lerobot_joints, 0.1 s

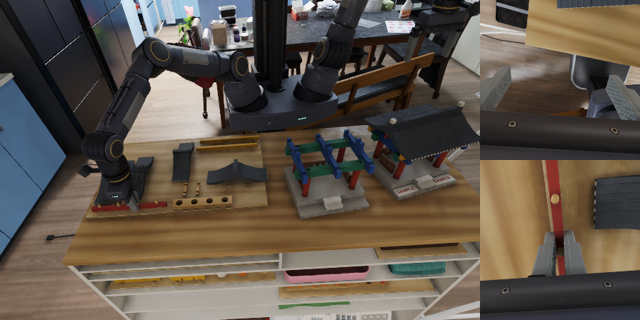R joints 43 50 21 50 -35 73 74, 528 -559 39, 0 0 -100, -99 11 0, 9. L joints 1 -5 -10 94 -20 87 -10, 340 370 287, 0 0 -100, 0 -100 0, 110. Torso joints 540. Base. Camera 1066 -274 650, -73 5 -68, 14 99 -8
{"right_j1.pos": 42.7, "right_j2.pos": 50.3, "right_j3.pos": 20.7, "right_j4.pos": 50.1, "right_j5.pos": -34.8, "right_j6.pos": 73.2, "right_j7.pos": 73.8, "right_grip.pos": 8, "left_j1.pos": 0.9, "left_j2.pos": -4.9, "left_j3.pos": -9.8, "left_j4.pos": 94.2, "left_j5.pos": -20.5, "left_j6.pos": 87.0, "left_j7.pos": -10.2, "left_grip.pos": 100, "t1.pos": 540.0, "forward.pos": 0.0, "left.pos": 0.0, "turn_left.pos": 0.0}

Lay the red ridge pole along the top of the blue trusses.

{"right_j1.pos": 40.3, "right_j2.pos": 45.7, "right_j3.pos": 20.5, "right_j4.pos": 55.8, "right_j5.pos": -34.1, "right_j6.pos": 73.4, "right_j7.pos": 77.8, "right_grip.pos": 0, "left_j1.pos": 0.9, "left_j2.pos": -4.9, "left_j3.pos": -9.8, "left_j4.pos": 94.2, "left_j5.pos": -20.5, "left_j6.pos": 87.0, "left_j7.pos": -10.2, "left_grip.pos": 100, "t1.pos": 540.0, "forward.pos": 0.0, "left.pos": 0.0, "turn_left.pos": 0.0}
